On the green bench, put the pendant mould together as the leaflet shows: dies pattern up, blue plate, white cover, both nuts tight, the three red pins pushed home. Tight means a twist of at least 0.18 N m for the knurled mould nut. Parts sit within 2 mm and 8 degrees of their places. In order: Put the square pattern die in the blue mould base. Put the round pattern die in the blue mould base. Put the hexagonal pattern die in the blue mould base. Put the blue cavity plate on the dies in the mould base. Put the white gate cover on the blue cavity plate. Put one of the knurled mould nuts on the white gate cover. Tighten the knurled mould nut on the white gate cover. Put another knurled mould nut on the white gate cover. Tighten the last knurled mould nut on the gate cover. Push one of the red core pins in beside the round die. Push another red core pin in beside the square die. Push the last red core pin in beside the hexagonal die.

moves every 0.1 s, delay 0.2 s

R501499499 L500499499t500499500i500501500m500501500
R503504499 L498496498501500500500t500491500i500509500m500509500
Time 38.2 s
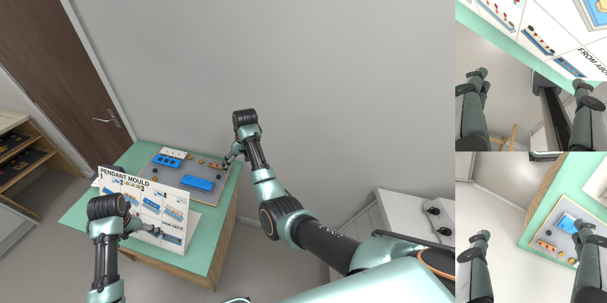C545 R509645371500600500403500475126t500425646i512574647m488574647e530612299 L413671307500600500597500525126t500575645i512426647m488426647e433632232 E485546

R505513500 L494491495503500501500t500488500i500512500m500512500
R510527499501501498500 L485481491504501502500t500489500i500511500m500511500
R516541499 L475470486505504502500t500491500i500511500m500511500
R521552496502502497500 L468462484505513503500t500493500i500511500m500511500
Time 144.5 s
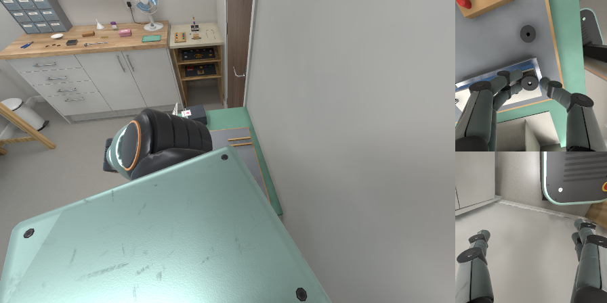C554 R553764186504600498460504591126t500425646i512574647m488574647e524631177 L497686331500600500488500401026t500522645i512479646m488479647e422602321 E565554

L501499499500445500500
L500499500500444500500
L500499500500446500500
L500499500500457500500
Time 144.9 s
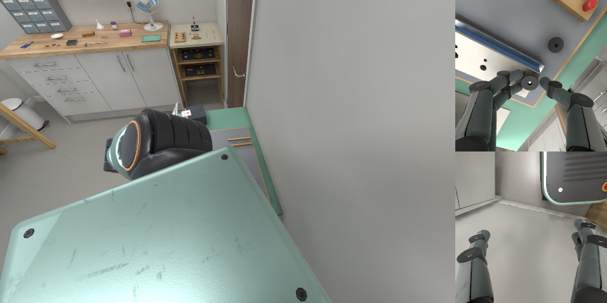C554 R553764186504600498460504591126t500425646i512574647m488574647e524631177 L497686331500600500562500422026t500522645i512479646m488479647e422603321 E565554

L500499500500472500500
L500499500500485500500
hold
L500500499
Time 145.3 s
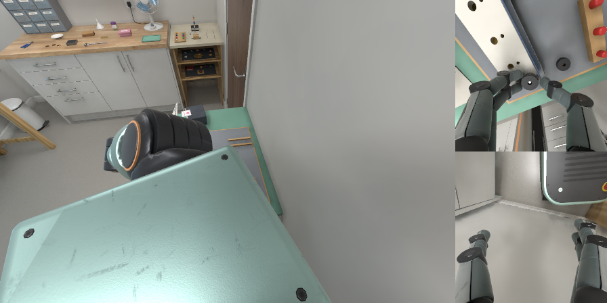C554 R553764186504600498460504591126t500425646i512574647m488574647e524631177 L497686332500600500594500465026t500522645i512479646m488479647e422602321 E565554

hold
Lt500497500i500503500m500504500
Lt500496500i500504500m500505500
Lt500496500
L500499500501501500500t500496500i500504500m500499500
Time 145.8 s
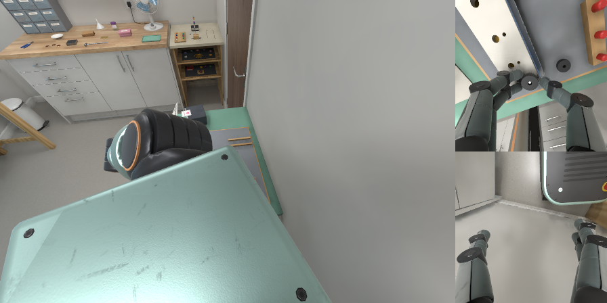C554 R553764186504600498460504591126t500425646i512574647m488574647e524631177 L497686332500600500594500467025t500522645i512479646m488480647e422602321 E565554

L500499499501503500500t500495498i500503499m500504498
L500500499500513500500t500485494i500511496m500513495
L500500499500525500500t500478490i500516494m500519493
L500499499500539500500t500484493i500512495m500514495
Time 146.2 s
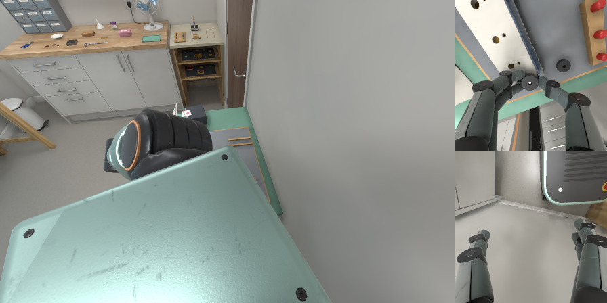C554 R553764186504600498460504591126t500425646i512574647m488574647e524631177 L497686332500600501594500465021t500519646i512482647m488481647e422603321 E565554

L500499499500551500500t500484493i500512496
L500499499500557500500i500511496
L500499498500558500500m500513496
L499499498500558500500
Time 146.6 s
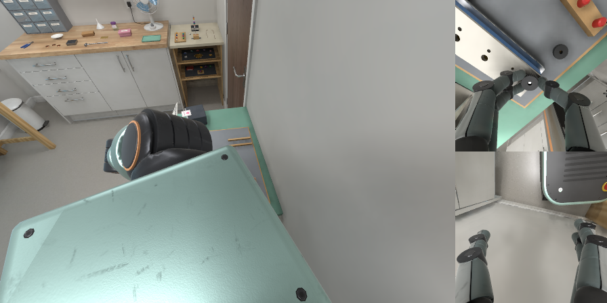C554 R553764186504600498460504591126t500425646i512574647m488574647e524631177 L497686332500600500563500423018t500518645i512484646m488483646e422603321 E565554

L499499499500559500500t500482492i500513495m500516495
L499499499500558500500t500480491i500515494m500518493
L499499499500558500500t500482492i500513495m500515494
L500499499500558500500
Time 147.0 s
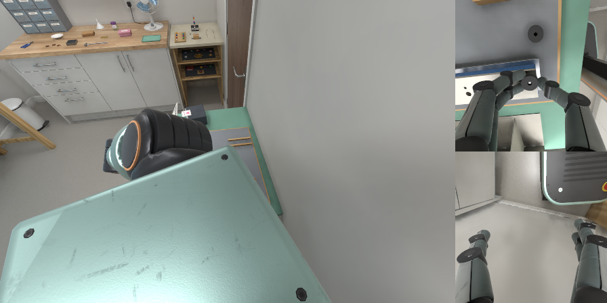C554 R553764186504600498460504591126t500425646i512574647m488574647e524631177 L496686331500600500485500401017t500518645i512484646m488483646e422603320 E565554

L500499499500558500500
L500499499500559500500t500481491i500514494m500516494
L499499499500557500500t500480491i500515494
L500499499500557500500
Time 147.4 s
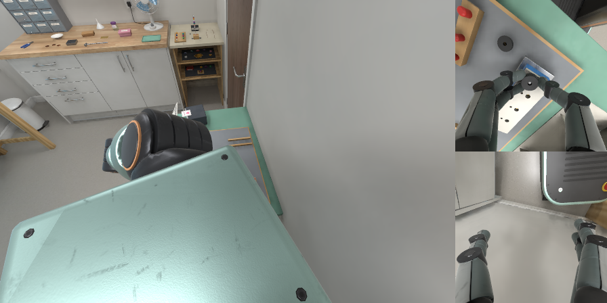C554 R553763186504600498460504591126t500425646i512574647m488574647e524631177 L496686331500600500416500445017t500518645i512484646m488483646e422602321 E565554

L500499499500558500500
L500499499500558500500
L500499499501556500500
L500499499501545500500
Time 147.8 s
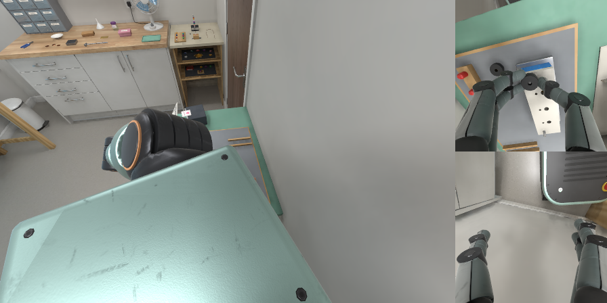C554 R553763185504600498460504591126t500425646i512574647m488574647e524631177 L496686332500600500403500525017t500518645i512484646m488483646e421602321 E565554

L499499499500530501500
L499499499500515501500
L499499498500506500500
hold
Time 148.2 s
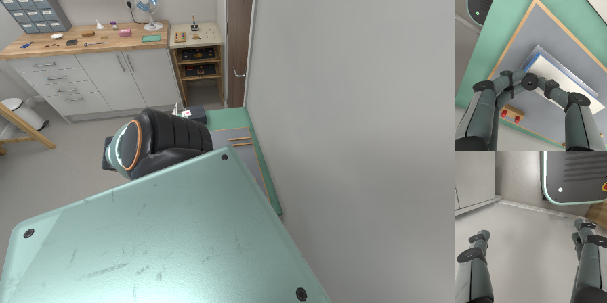C554 R553764186504600498460504591126t500425646i512574647m488574647e524631177 L496686332500600501436500577017t500517645i512483646m488484646e421602321 E565554

hold
L499499498500510501500
L499499499500520501500
L499499499500525500500
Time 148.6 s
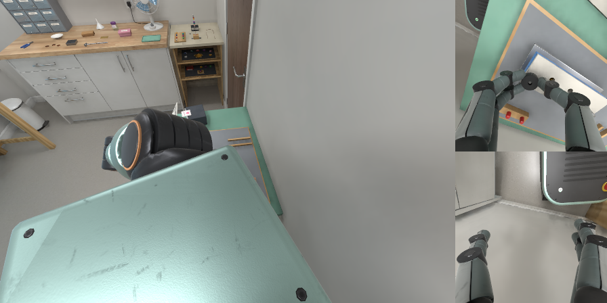C554 R553764185504600498460504591126t500425646i512574647m488574647e524631177 L496686332501600501441500580017t500517645i512483646m488484646e421601321 E565554

L498499499500525500500
L498499498500519501500t500481492m500514495
L498499498500514501500
L498499499500510500500
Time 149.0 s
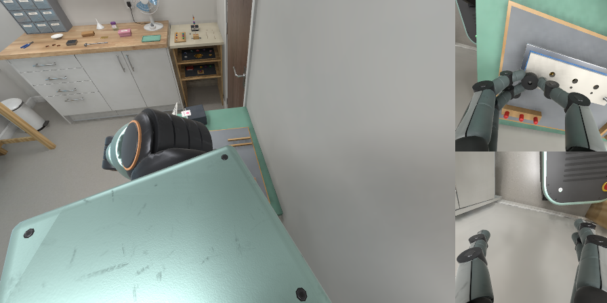C554 R552764186504600498460504591126t500425646i512574647m488574647e524631177 L496686332501600500467500595017t500518645i512483646m488484646e421601322 E565554

L499499499500500500500
hold
hold
Lt500481491i500514494
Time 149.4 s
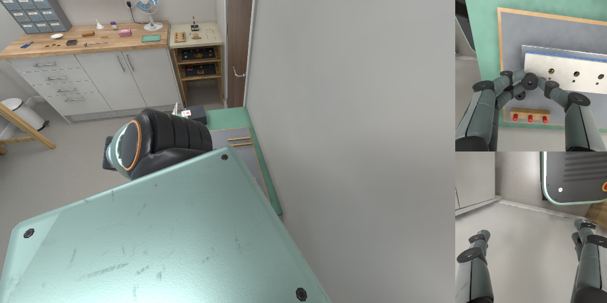C554 R552764185504600498460504591126t500425646i512574647m488574647e524631177 L496686332500600500479500598017t500518645i512484646m488484646e422602322 E565554

hold
Lt500482492i500513495m500514495
L499499499500508500500
L499499499500518500500
L499499499500525500500
L499499499500527500500
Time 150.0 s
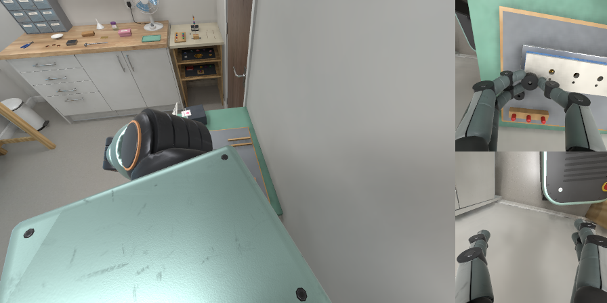C554 R553764186504600498460504591126t500425646i512574647m488574647e524631177 L496686332500600500480500598017t500518645i512484646m488484646e422602322 E565554

L499498499500528500500
L498498499500528500500
L498499499501528500500
L498499500501528501500
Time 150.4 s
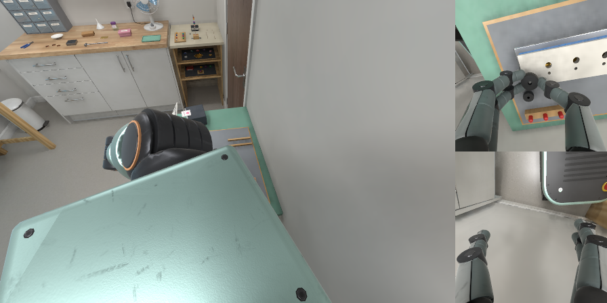C554 R552764186504600498460504591126t500425646i512574647m488574647e524631177 L496686332500600500516500599017t500518645i512483646m488484646e422601322 E565554

L498498500500522501500i500516494m500511495
L498499500500514500500
L498499501501508500500
L498498501501507500500
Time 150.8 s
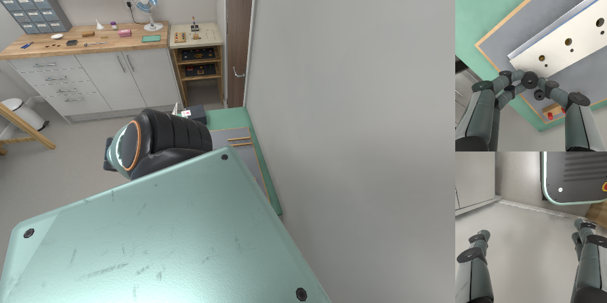C554 R552764186504600498460504591126t500425646i512574647m488574647e524631177 L496686332500600500550500586017t500517645i512482646m488486646e422602322 E565554

L498499501500507500500
L498499501500507500500
hold
hold
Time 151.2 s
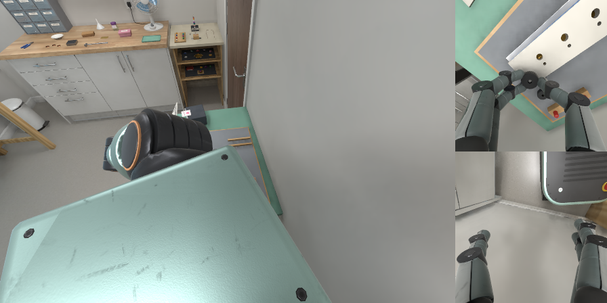C554 R552764186504600498460504591126t500425646i512574647m488574647e524631177 L496686332500600500558500581017t500517645i512482646m488486646e422602322 E565554

L499499500500500500500t500481492i500518493m500510496
hold
hold
hold
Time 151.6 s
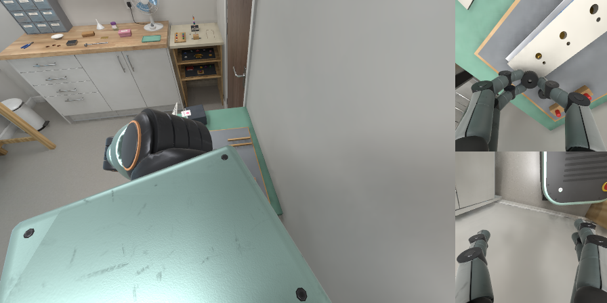C554 R552764186504600498460504591126t500425646i512574647m488574647e524631177 L496686332500600500561500580017t500517645i512481646m488486646e422602322 E565554

hold
L499499499500500500500
hold
hold
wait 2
